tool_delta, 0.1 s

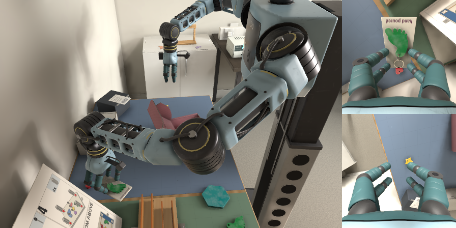R -14 539 1044, 0 100 0, -12 0 -99, 32, tips 19 -24 131, 19 24 131, -19 24 131, -19 -24 131. L -220 616 488, -1 100 0, -49 0 -87, 38, tips 18 26 130, 19 -28 131, -19 -27 131, -19 27 131. Base. Camera 690, -1 59 81, 100 2 0

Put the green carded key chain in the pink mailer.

R500500500500500500501t500501500i500500500m500500500r500500500 L500500498500500500485t500492498i500514497m500514497r500484496 B500500500
